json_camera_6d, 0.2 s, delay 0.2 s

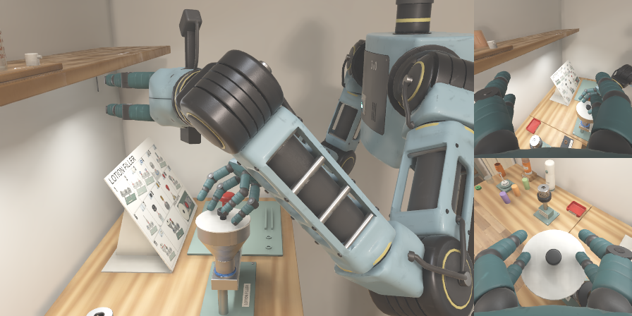R -35 99 864, -60 76 -25, -60 -22 77, 69, tips 19 -43 131, 19 43 131, -19 43 131, -19 -43 132. L -96 -83 563, -42 -16 89, 91 -6 41, 112, tips 19 66 131, 19 -66 131, -19 -66 131, -19 66 131. Base. Camera 619, -3 -95 -30
{"right": {"position": [-0.035, 0.099, 0.864], "rotation": [-0.522, -0.616, -0.590, -0.603, -0.223, 0.766], "gripper": 0.069, "thumb": [0.019, -0.043, 0.131], "index": [0.019, 0.043, 0.131], "middle": [-0.019, 0.043, 0.131], "ring": [-0.019, -0.043, 0.132]}, "left": {"position": [-0.096, -0.083, 0.563], "rotation": [0.011, -0.985, -0.173, 0.909, -0.062, 0.412], "gripper": 0.112, "thumb": [0.019, 0.066, 0.131], "index": [0.019, -0.066, 0.131], "middle": [-0.019, -0.066, 0.131], "ring": [-0.019, 0.066, 0.131]}, "base": [0.000, 0.000, 0.000]}

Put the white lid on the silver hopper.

{"right": {"position": [-0.034, 0.081, 0.859], "rotation": [-0.522, -0.616, -0.590, -0.603, -0.223, 0.766], "gripper": 0.070, "thumb": [0.019, -0.043, 0.131], "index": [0.019, 0.043, 0.131], "middle": [-0.019, 0.044, 0.131], "ring": [-0.019, -0.044, 0.131]}, "left": {"position": [-0.096, -0.083, 0.563], "rotation": [0.012, -0.985, -0.172, 0.909, -0.061, 0.413], "gripper": 0.112, "thumb": [0.019, 0.066, 0.131], "index": [0.019, -0.066, 0.131], "middle": [-0.019, -0.066, 0.131], "ring": [-0.019, 0.066, 0.131]}, "base": [0.000, 0.000, 0.000]}
